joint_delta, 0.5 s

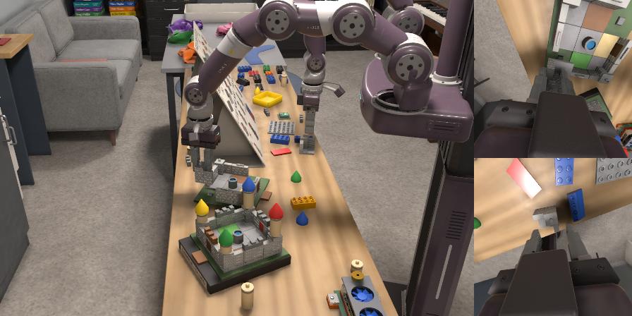R joints -14 27 45 112 0 -4 10, 304 -128 87, 0 0 -100, 9 -100 0, 48. L joints 7 57 20 64 0 39 -99, 550 245 102, -1 0 -100, -100 4 1, 25. Torso joints 805. Base. Camera 154 1337 770, 23 -84 -48, -97 -26 0

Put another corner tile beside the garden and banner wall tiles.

R500500500500497501503500 L502543500471505483489475
